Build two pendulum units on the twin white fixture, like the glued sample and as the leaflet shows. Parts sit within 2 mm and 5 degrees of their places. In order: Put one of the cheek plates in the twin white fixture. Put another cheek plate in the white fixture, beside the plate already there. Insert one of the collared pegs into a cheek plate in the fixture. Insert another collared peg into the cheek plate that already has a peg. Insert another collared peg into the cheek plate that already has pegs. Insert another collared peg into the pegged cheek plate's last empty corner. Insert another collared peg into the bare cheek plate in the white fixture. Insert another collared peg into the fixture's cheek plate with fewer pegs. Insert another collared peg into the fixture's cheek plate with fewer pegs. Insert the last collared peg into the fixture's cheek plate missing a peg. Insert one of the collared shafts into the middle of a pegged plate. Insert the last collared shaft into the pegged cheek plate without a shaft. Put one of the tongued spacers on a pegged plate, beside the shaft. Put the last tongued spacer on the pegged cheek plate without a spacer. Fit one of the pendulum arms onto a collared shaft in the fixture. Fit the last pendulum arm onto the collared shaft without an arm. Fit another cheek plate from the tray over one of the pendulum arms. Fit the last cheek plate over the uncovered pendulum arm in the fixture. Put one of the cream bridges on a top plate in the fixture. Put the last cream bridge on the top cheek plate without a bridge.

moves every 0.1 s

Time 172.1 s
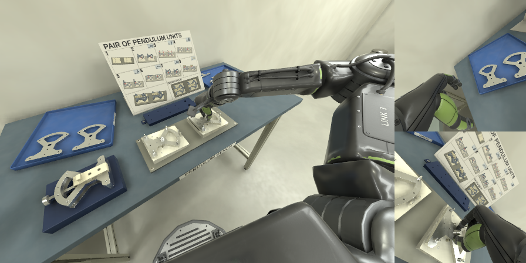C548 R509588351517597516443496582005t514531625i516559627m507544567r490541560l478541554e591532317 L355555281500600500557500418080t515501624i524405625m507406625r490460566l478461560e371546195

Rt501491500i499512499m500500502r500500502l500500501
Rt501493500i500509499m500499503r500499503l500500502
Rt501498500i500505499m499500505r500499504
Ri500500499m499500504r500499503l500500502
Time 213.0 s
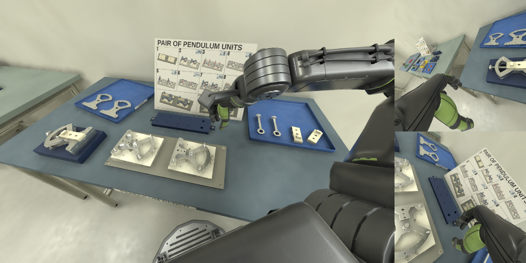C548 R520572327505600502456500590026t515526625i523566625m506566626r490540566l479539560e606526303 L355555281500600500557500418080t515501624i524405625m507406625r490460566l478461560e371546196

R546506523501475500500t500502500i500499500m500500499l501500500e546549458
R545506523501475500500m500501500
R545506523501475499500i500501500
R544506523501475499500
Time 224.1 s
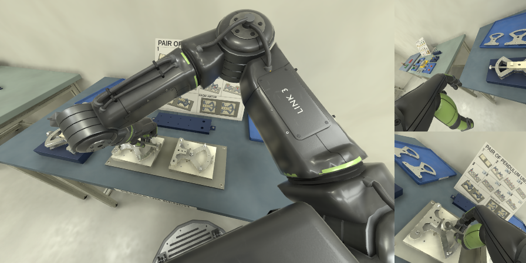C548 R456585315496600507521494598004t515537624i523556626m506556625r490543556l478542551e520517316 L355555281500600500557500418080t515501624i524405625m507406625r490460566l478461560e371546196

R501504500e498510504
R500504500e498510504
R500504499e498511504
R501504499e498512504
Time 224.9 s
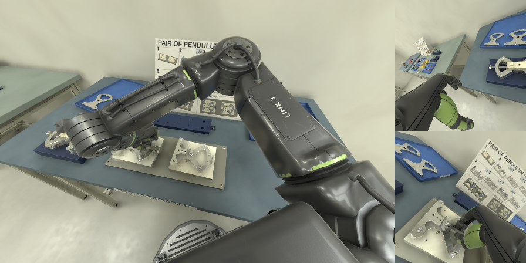C548 R456589315496600507521494598004t515537624i523556626m506556625r490543556l478542551e519526319 L355555281500600500557500418080t515501624i524405625m507406625r490460566l478461560e371546196

hold
hold
Rt500506498i500497499m500497499
Rt499500500i500499500m500499500
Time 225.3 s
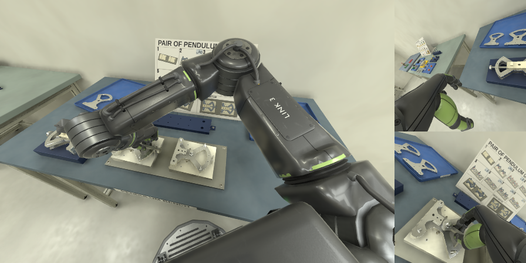C548 R456589315496600507521494598004t515537624i523556626m506556625r490543556l478542551e519527319 L355555281500600500557500418080t515501624i524405625m507406625r490460566l478461560e371546196

Rt500498500i500502500m500502500
Rt500496500i500504500m500504500
Rt500496500i500505500m500505500
Ri500505500m500503500r500499501l500499501
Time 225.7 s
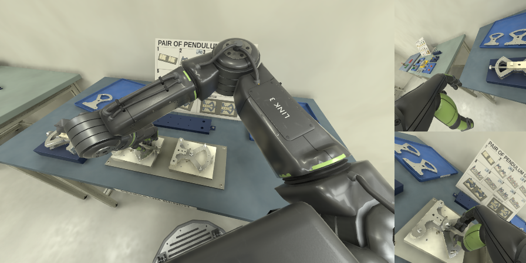C548 R456589315496600507521494598013t514532624i523561626m506561625r490543556l478542551e519527319 L355555281500600500557500418080t515501624i524405625m507406625r490460566l478461560e371546196

Ri500502500r500498504
Rt501500500m500501500l501498505
Rr500499507l500499503
Rl500499506
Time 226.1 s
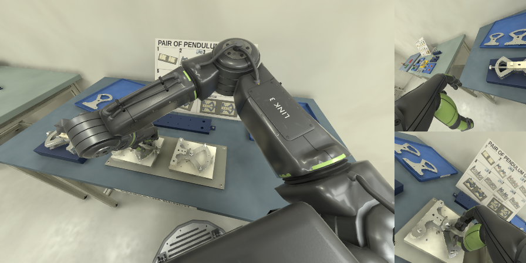C548 R456589315496600507521494598015t515532625i523562626m506562625r490540563l478540555e519527319 L355555281500600500557500418080t515501624i524405625m507406625r490460566l478461560e371546196

Rr500500504
Rr500500502l501499504
hold
R501496499r500500501
R502491499
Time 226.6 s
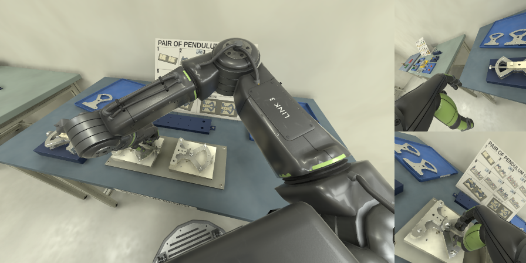C548 R456588315496600507521494598015t515532625i523562626m506562625r490540566l479539560e519526319 L355555281500600500557500418080t515501624i524405625m507406625r490460566l478461560e371546196

R502480499e502484495
R502468498e505468489
R502463498e506460483
R502464499e506468485
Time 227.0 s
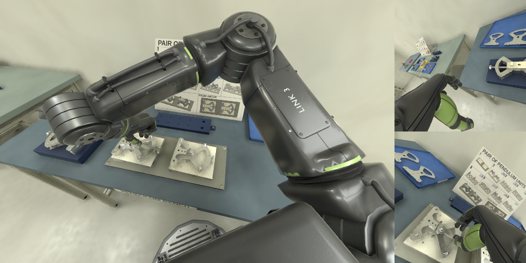C548 R456577315496600507521494598015t515532625i523562626m506562625r490540566l479539560e521515315 L355555281500600500557500418080t515501624i524405625m507406625r490460566l478461560e371546196

R501471500e505481491
R501481500
R502490500
R501495500
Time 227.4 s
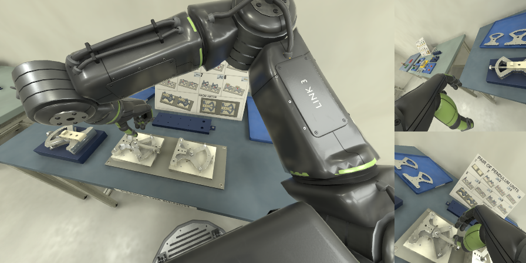C548 R456568315496600507521494598015t515532625i523562626m506562625r490540566l479539560e523509313 L355555281500600500557500418080t515501624i524405625m507406625r490460566l478461560e371546196

hold
hold
hold
B500502497
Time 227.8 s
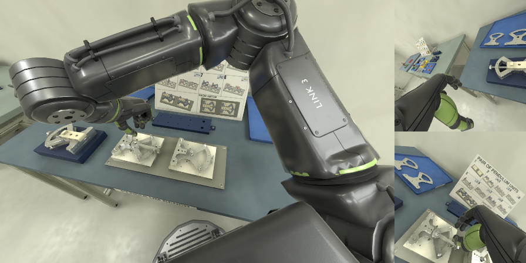C548 R456568315496600507521494598015t515532625i523562626m506562625r490540566l479539560e523509313 L355555281500600500557500418080t515501624i524405625m507406625r490460566l478461560e371546196

B500510488
B500520475
B501531462
B502540452
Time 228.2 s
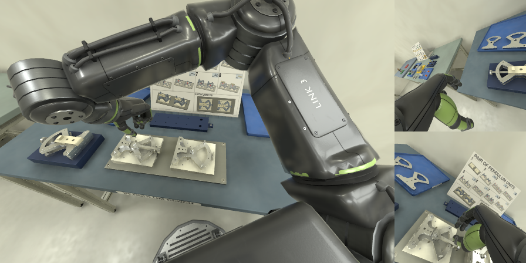C548 R455568315496600507521494598015t515532625i523562626m506562625r490540566l479539560e522509313 L354555281500600500557500418080t515501624i524405625m507406625r490460566l478461560e373546194

B502547444
B503551438
B503553434
B503554433
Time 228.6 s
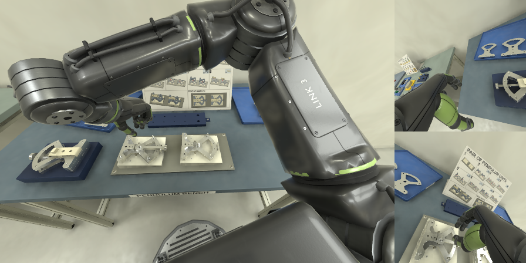C548 R456568315496600507521494598015t515532625i523562626m506562625r490540566l479539560e523509314 L355555281500600500557500418080t515501624i524405625m507406625r490460566l478461560e375546194

B503552436
B503548442
B502541449
B501533458
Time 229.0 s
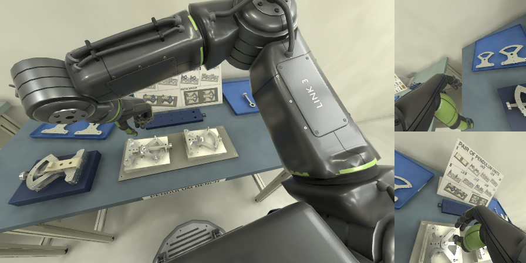C548 R456568315496600507521494598015t515532625i523562626m506562625r490540566l479539560e525509314 L356555281500600500557500418080t515501624i524405625m507406625r490460566l478461560e374546195

B501524470
B500514484
hold
hold
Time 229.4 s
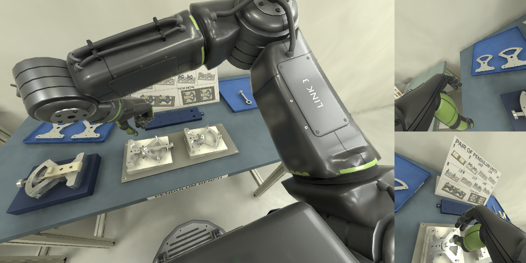C548 R457568315496600507521494598015t515532625i523562626m506562625r490540566l479539560e525509313 L356555281500600500557500418080t515501624i524405625m507406625r490460566l478461560e372546196

hold
hold
hold
hold
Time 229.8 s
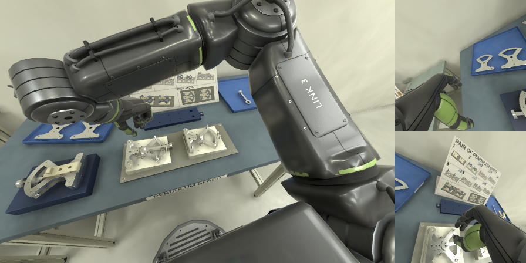C548 R456568315496600507521494598015t515532625i523562626m506562625r490540566l479539560e523509313 L355555281500600500557500418080t515501624i524405625m507406625r490460566l478461560e371546196

hold
hold
R507500503500501500500t500496500i500504500m500504500e503494497
R514500508500503500500e509489496
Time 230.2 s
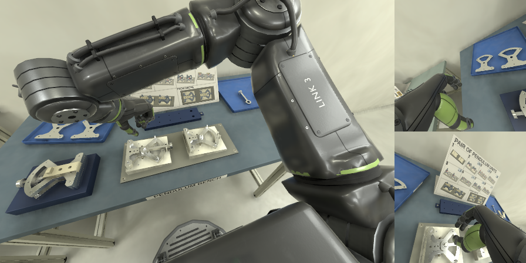C548 R457568316496600507522494597019t515530625i523564626m506564625r490540566l479539560e524508312 L355555281500600500557500418080t515501624i524405625m507406625r490460566l478461560e371546196

R525500516500507501500e519492502
R536501523500510501500e528498508
R544503529499512501500e535502511
R547503532499513501500e538503511
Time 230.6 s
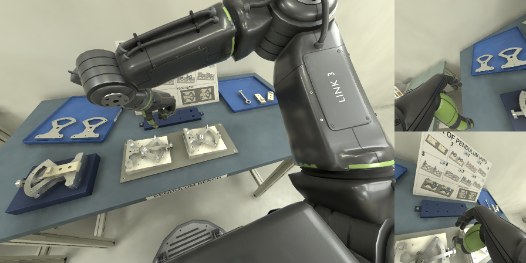C548 R473569327496600507537496593023t515528625i523566626m506566625r490540566l479539560e536507315 L355555281500600500557500418080t515501624i524405625m507406625r490460566l478461560e371546196

R548503533500513500500e539504509
R549503533500513500500e539506507
R549503532500513500500e539507505
R549503532500514500500e538508503
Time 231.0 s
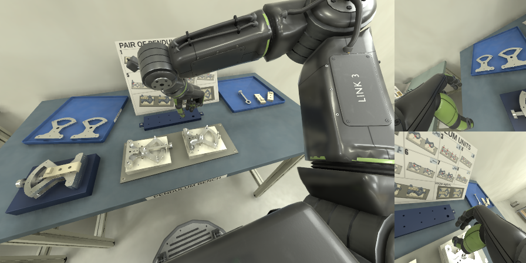C548 R493571341497600507555496584023t515528625i523566626m506566625r490540566l479539560e554509318 L355555281500600500557500418080t515501624i524405625m507406625r490460566l478461560e371546196

R549504533500514501500e537509501 L501499499
R549503533500513501500e536509499
R549503532500513500500e533509498
R549503532500513500500e530510497
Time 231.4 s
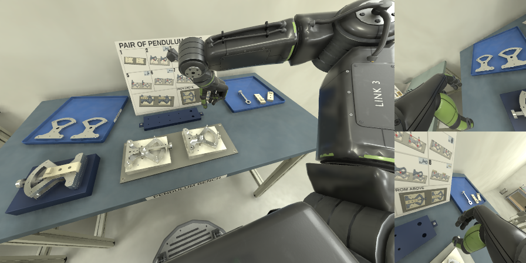C548 R514573355497600507570497571023t515528625i523566626m506566625r490540566l479539560e570513318 L355555281500600500557500418080t515501624i524405625m507406625r490460566l478461560e371546195

R548503533500513501500e528511496
R548503533501514501500e525511496
R549503532501514500500e520511497
R549503532500513500500e518510497
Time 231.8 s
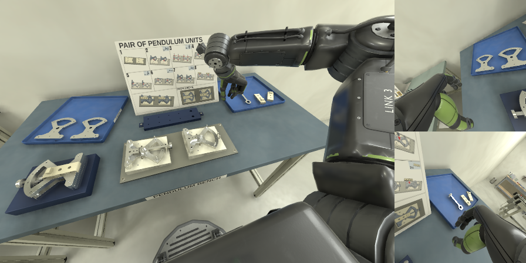C548 R535575370497600507583498555023t515528625i523566626m506566625r490540566l479539560e581518317 L355555281500600500557500418080t515501624i524405625m507406625r490460566l478461560e371546195

R549503533500513501500e516510497
R549503532500513501500
R548503531501513501500
R545504530501513500500
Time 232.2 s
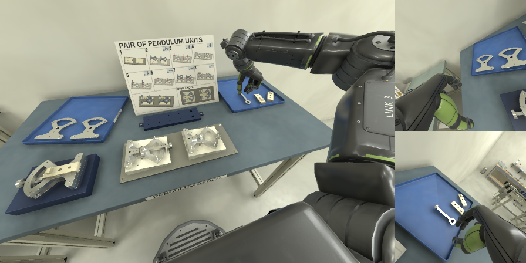C548 R555577384497600507592500538023t515528625i523566626m506566625r490540566l479539560e586523316 L355555281500600500557500418080t515501624i524405625m507406625r490460566l478461560e371546195

R538507526501510500500
R528511520500508500500
R516512512
R506510505501502500500
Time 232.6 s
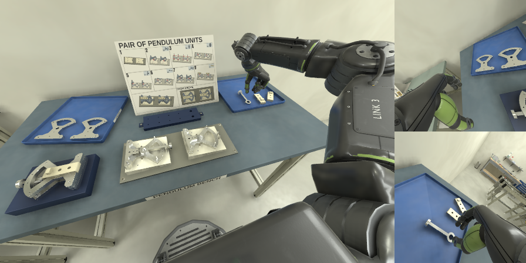C548 R565582392498600507596500529023t515528625i523566626m506566625r490540566l479539560e586527318 L355555281500600500557500418080t515501624i524405625m507406625r490460566l478461560e371546195

R502505500
R501501499
hold
hold
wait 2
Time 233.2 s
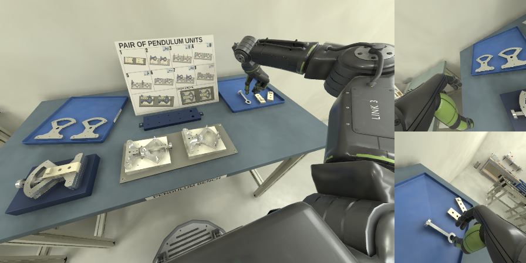C548 R565583392498600508596500528023t515528625i523566626m506566625r490540566l479539560e586528318 L355555281500600500557500418080t515501624i524405625m507406625r490460566l478461560e371546195

hold
R500499499
hold
R500499499
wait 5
R499504505
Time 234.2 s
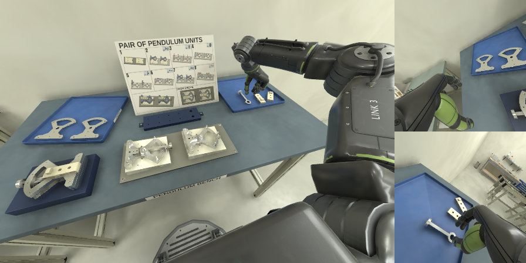C548 R565583392498600508596500528023t515528625i523566626m506566625r490540566l479539560e586528318 L355555281500600500557500418080t515501624i524405625m507406625r490460566l478461560e371546195

R497511511
R496521515
R496526516
R498523510
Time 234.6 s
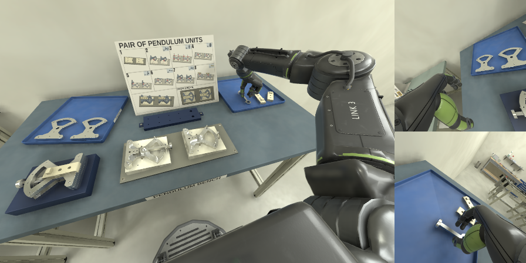C548 R563592398498600508596500528023t515528625i523566626m506566625r490540566l479539560e580532322 L355555281500600500557500418080t515501624i524405625m507406625r490460566l478461560e371546195

R500516503
R500507499
hold
hold
hold
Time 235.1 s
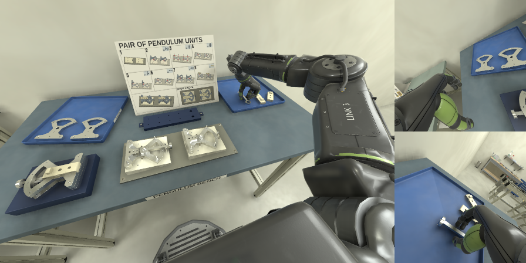C548 R563595399498600508596500528023t515528625i523566626m506566625r490540566l479539560e579535323 L355555281500600500557500418080t515501624i524405625m507406625r490460566l478461560e371546195

Rt500506500i500494500m500495500
hold
Rt500506500i500493500m500495500
Rt500505500i500493500m500495500
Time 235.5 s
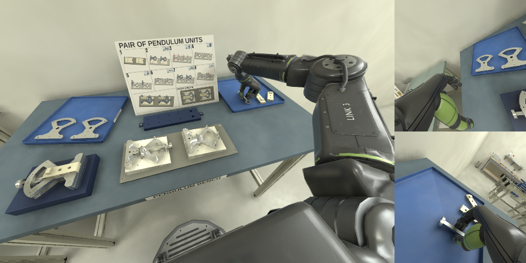C548 R563595399498600508596500528011t515534625i524559626m506561625r490540566l479539560e579535323 L355555281500600500557500418080t515501624i524405625m507406625r490460566l478461560e371546195

Rt500505500i500493500m500495500
Rt500505500i500493499m500495500
Rt500500499i500498499m500495500
Rt500504498i499495498m500499499
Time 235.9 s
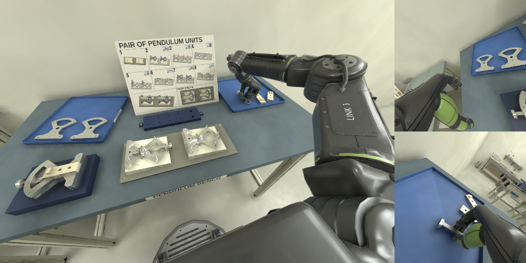C548 R563595399498600508596500528006t515535625i524555626m506556626r490540566l479539560e579535323 L355555281500600500557500418080t515501624i524405625m507406625r490460566l478461560e371546195

Rt501509497i499494498m500498498r500500499l500500499
Rt501514496i499493498m500497498r500500497l500500497
Rt502515496i498493498m500495498l501500497
Rr500500497
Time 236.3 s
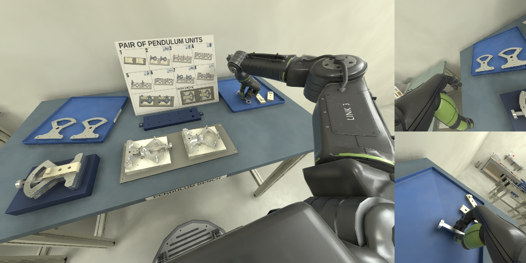C548 R563595399498600508596500528004t515537625i524555626m506557626r490540563l479539557e579535323 L355555281500600500557500418080t515501624i524405625m507406625r490460566l478461560e371546195

Rt502513496i498492497m499494497r500500497l501501497
hold
Rr500500497l500500498
R501498499m500494497r500500497l500500498
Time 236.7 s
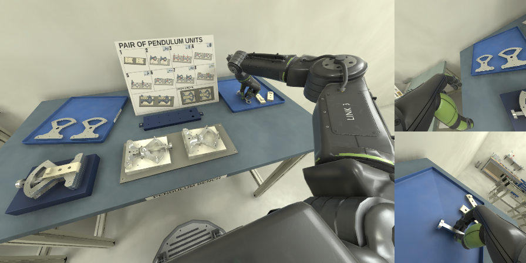C548 R563595399498600508596500528003t515537625i525554626m506557625r491540560l479540554e579535323 L355555281500600500557500418080t515501624i524405625m507406625r490460566l478461560e371546195

R501493499
R501487500r499501498l500501498e498492499
R501485500
R500486499
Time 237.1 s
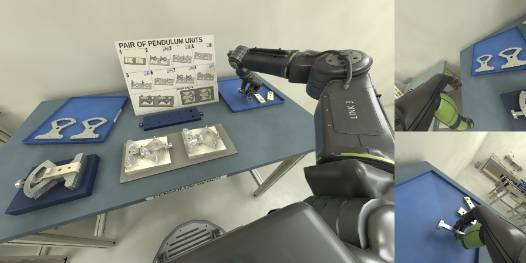C548 R563591399498600508596500528003t515537625i525554626m506557625r490541557l479541552e579532322 L355555281500600500557500418080t515501624i524405625m507406625r490460566l478461560e371546195

R501492499r500501499l500501499
R501497499
hold
Rr500501499
R501498499
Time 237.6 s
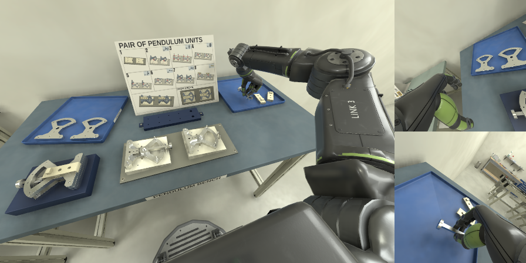C548 R563589399498600508596500528003t515537625i525554626m506557625r490542556l478541551e579532322 L355555281500600500557500418080t515501624i524405625m507406625r490460566l478461560e371546195

R501491499
R501484498500498500500
R498481494500492500500
R495482490500485499500
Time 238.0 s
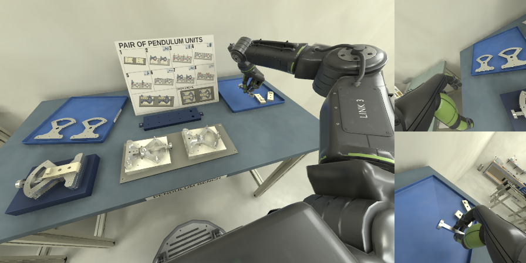C548 R562583397497600508593500536003t515537625i525554626m506557625r490542556l478541551e581529321 L355555281500600500557500418080t515501624i524405625m507406625r490460566l478461560e371546195

R492487485500475498500
R488494481500466498500e532494480
R486497479500461498500
R486497478500460498500t503513496
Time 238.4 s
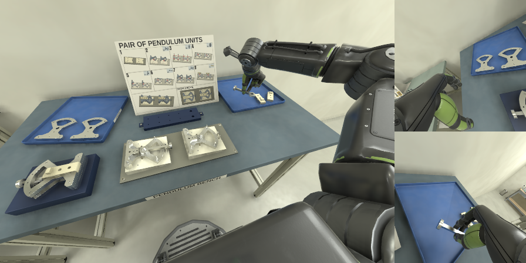C548 R557581389497600506563497577003t515537625i525554626m506557625r490542556l478541551e594527313 L355555281500600500557500418080t515501624i524405625m507406625r490460566l478461560e371546195

R486496478500459498500
R485496478500459498500
R485497478500459498500e525510479
R485497478500459498500
